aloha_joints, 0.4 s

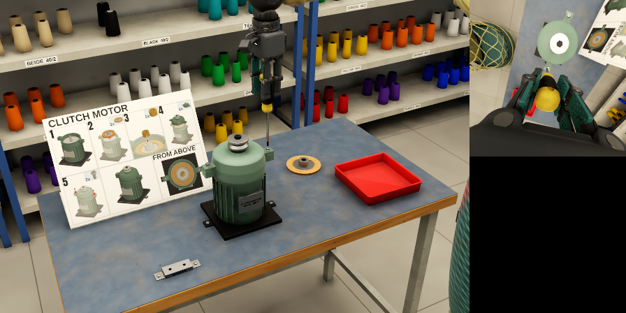R joints 116 35 75 100 111 88 -10, 732 -82 362, 0 0 -100, 95 -31 0, 31. Torso joints 623. Base. Camera -16 837 882, 59 -63 -52, -74 -67 -3
[2.030, 0.606, 1.317, 1.742, 1.942, 1.530, -0.176, 0.28, 0.623, 0.000, 0.000, 0.000]

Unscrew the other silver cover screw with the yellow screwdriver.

[2.108, 0.589, 1.208, 1.736, 1.995, 1.462, 0.651, 0.00, 0.623, 0.000, 0.000, 0.000]
